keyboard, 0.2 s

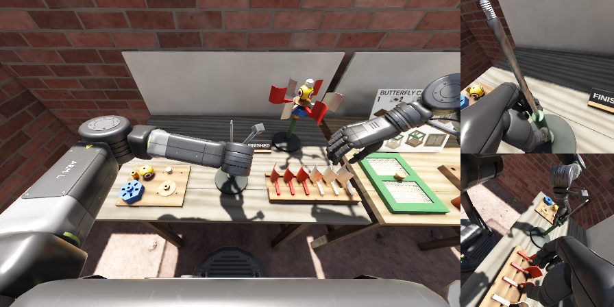R 335 360 275, 0 100 0, -100 0 1, 34, tips 15 22 124, 21 72 125, 4 71 125, -12 72 122, -28 74 109. L 3 455 357, 27 92 29, 73 0 -68, 28, tips 15 -25 124, 21 -68 126, 4 -69 126, -12 -69 122, -28 -71 109. Base. Head 0 50. Camera 613, 0 77 64, 100 0 0

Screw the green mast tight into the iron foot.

R> x1 L> x1 index 0 2 0 middle 0 1 0 little 0 1 0
